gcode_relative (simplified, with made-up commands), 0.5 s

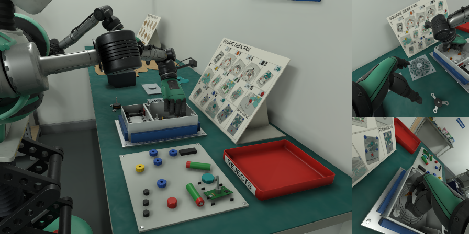R 571 -26 28, 0 1 -100, 1 -100 -1, 3, tips 18 33 106, 19 59 108, 7 43 68, -10 41 61, -21 40 55. L 470 244 170, -4 -30 -95, -100 10 1, 96, tips 15 12 123, 21 -106 124, 4 -106 125, -12 -107 122, -28 -104 102. Base. Camera 288 -856 433, 29 86 -42, 95 -31 2

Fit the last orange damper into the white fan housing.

T1 G91 G1 X-0.2 Y-1.1 Z-8.0 A0.0 B0.0 C0.0 S0.3
